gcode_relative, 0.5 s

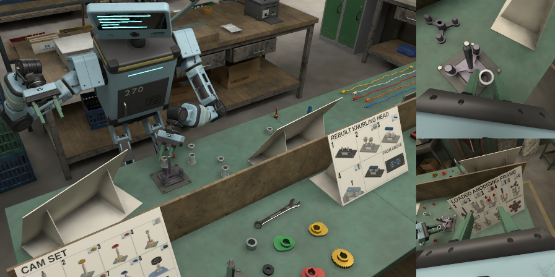R 410 -462 389, 78 7 -63, 9 -100 0, 54. L 473 -75 75, 38 -53 -76, -81 -58 0, 28. Base. Camera 1640 -552 1130, -69 41 -60, 51 86 0

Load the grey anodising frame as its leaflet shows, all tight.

T2 G91 G1 X-0.1 Y-0.2 Z-9.2 A0.0 B0.0 C0.0 S0.1
